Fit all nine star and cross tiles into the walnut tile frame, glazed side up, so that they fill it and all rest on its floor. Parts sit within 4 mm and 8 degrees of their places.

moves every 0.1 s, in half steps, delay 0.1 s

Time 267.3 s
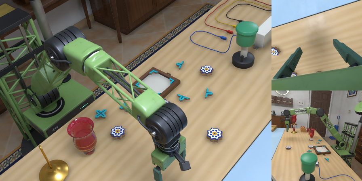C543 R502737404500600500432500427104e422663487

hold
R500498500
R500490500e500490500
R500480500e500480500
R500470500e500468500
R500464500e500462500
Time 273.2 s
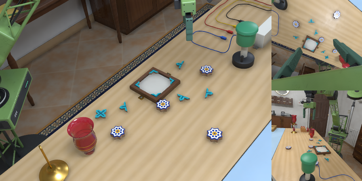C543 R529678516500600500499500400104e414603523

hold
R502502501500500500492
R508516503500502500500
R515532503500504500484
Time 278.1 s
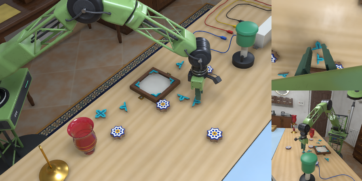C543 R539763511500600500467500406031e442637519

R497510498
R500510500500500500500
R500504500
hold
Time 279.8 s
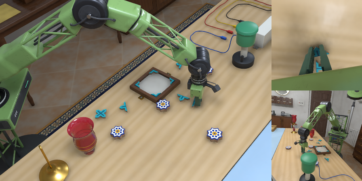C543 R538774511500600500467500406018e445642518

R500484500
R499466502500498500500
R484452508500490500500
R463454518500478500500
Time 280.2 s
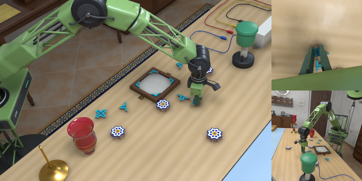C543 R538771511500600500467500406018e444640518

R436464531500462500500
R415476540500450500500
R407486544499444502500
R404490545500442503500
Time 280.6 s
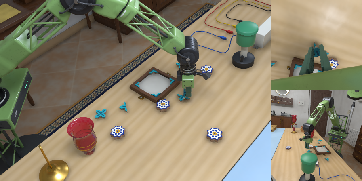C543 R525763517501600500493500400018e435627522

R406496546500442503500
R404498545500444500500
R404500545500444500500
R407502544500444503500
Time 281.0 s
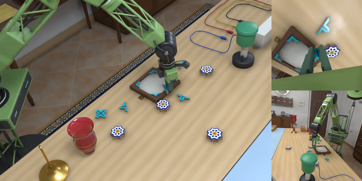C543 R505762527501600500535500406018e425614528

R417506541500450503500
R430508533499458502500
R451510524500470500500
R471512513502482501500
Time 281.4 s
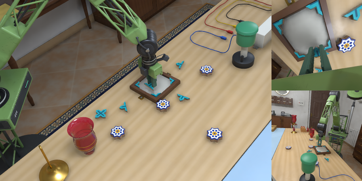C543 R487763535500600500567499426018e418607533

R487514505
R496512502
R500512500
R501510498
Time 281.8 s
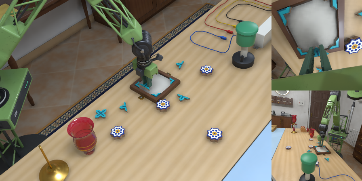C543 R483766537500600500573500431018e418607534

R500506500
hold
hold
R500500500
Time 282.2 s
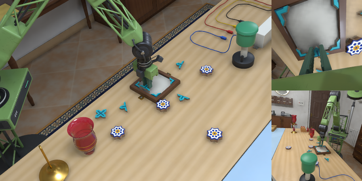C543 R483767537500600500573500431018e419608534

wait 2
R501500498
R504502498
R504504498
R501506498
R498512499
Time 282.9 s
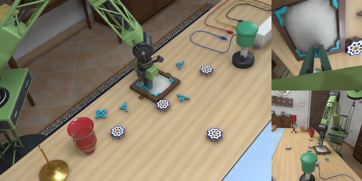C543 R483768537500600500573500431018e420608534

R500518500
R500516500
R500510500
hold
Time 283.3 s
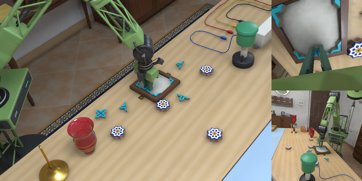C543 R483771537500600500573500431018e421610534

hold
hold
R500500500500500500510
R500500500500500500506
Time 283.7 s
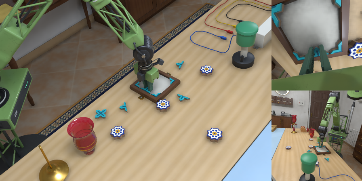C543 R483771537500600500573500431018e422610534

hold
hold
R500492500
R500474500
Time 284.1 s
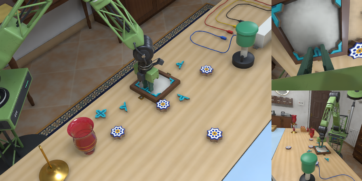C543 R483771537500600500573500431024e422610534

R487462491500506500507
R466460476500518500500
R444466458500532500500
R426476445500542500500
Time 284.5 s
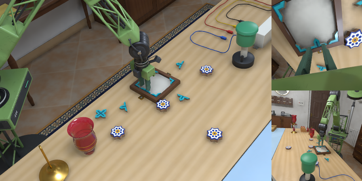C543 R478764533500600500566500425031e416605533

R418486439499546502500
R416492435499548502500
R421498441500544500500
R433504450500538500500
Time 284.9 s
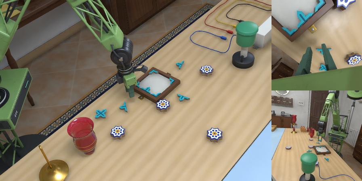C543 R461761520500600500537500407031e407597524

R451510462499530502500
R470516476499518502500
R484516488499508502500
R493514495
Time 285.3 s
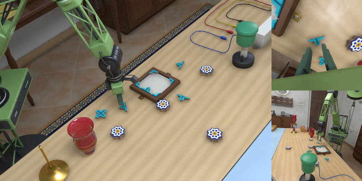C543 R452763513500600500519500402031e404595518

R500510500500500500500
R502508501
hold
hold
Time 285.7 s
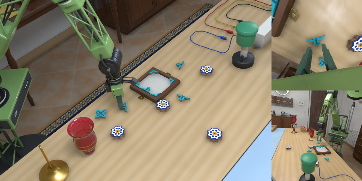C543 R451765513500600500518500402031e405596518

hold
R501518498500502500500
R501536498
R501542498
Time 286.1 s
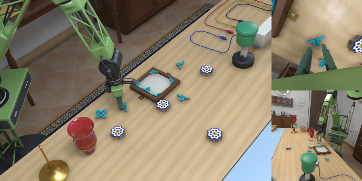C543 R451768512500600500517500402031e407597518

R500534500500500500482
R500524500
R500512500
hold
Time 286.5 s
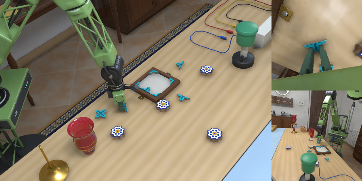C543 R452774512500600500517500402018e413602517

hold
R500484500500500500492
R503466502
R515452513500494500500
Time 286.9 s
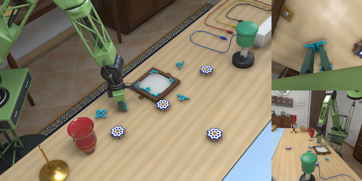C543 R452772512500600500517500402018e412601517

R532454528500486500500
R552466547500478500500
R572478561500472500500
R580488570500470500500
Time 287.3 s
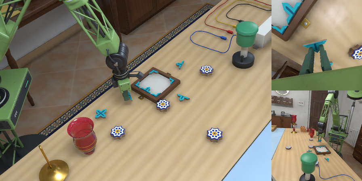C543 R460764520500600500529500404018e407597522

R580492570501470498500
R580496570501468498500
R580498570500468500500
R580500570500468500500
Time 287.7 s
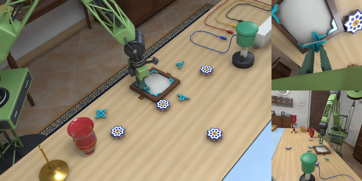C543 R478762535499600500551500414018e413602532

R579504569501470498500
R572506561501472498500
R559508552501476498500
R542510535501484498500
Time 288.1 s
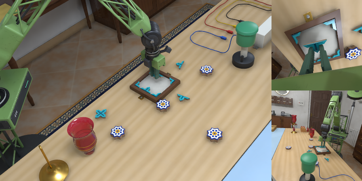C543 R494763549500600500569500427018e420609541

R525512520501490498500
R512512511
R504512505
R500512500
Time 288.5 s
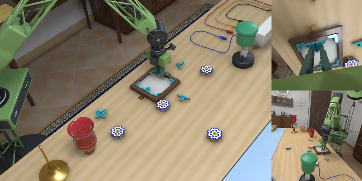C543 R498765553500600500573500432018e424614544

R500510500
R500506500
R500504500
hold
